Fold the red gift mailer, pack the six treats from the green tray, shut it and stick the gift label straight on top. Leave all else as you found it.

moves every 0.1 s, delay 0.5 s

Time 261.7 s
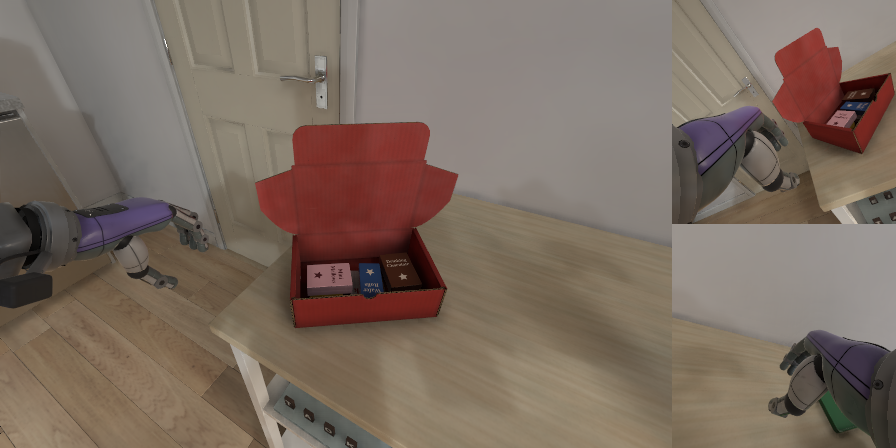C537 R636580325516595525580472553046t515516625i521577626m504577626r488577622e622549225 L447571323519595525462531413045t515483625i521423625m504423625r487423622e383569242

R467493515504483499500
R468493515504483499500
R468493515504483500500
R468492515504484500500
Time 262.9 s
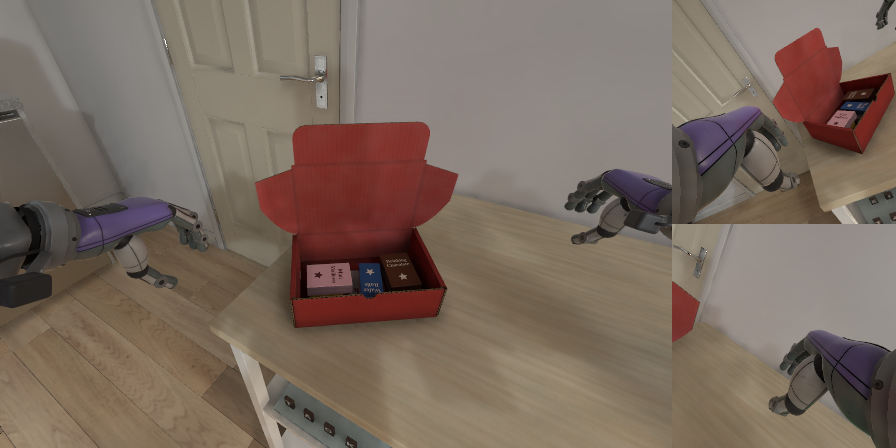C537 R594568344496589546522456587045t515517625i521577625m504577625r488577622e620551232 L447571323518595525462531413045t515483625i521423625m504423625r487423622e383568242

R469492517505484499500 L513486535511485495500
R479494524506489502500 L509489535510491496500
R488495532507495504500 L504493536510498497500
R491496534508498505500 L501495536510502497500
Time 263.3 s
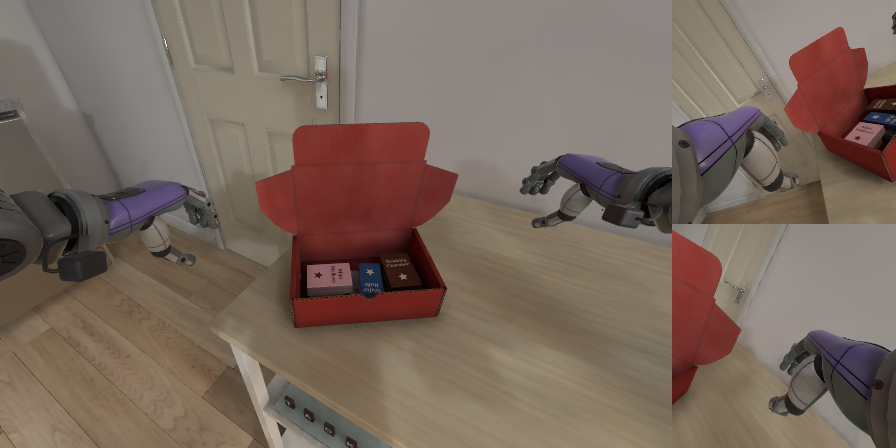C537 R579565351485586548499451587045t515517625i521577625m504577625r488577622e617553240 L450567333518591537476541412045t515483625i521423625m504423625r487423622e387572250

R491496533508499505500 L502496535509502497500
R488497529506499503500 L507498532506501498500
R485499523e484499520 L511499526
R489500513 L508500515
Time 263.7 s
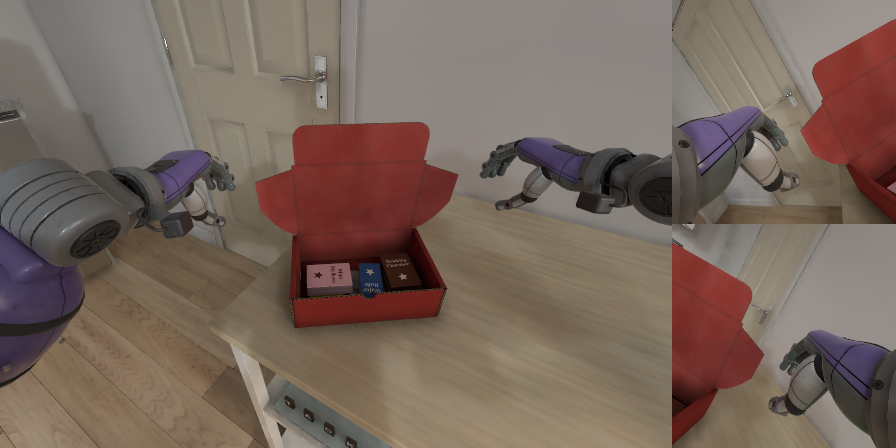C537 R566561359475583550481445581045t515517625i521577625m504577625r488577622e612554249 L455561349516583553496554416045t515483625i521423625m504423625r487423622e399579263

hold
hold
L500500500
hold
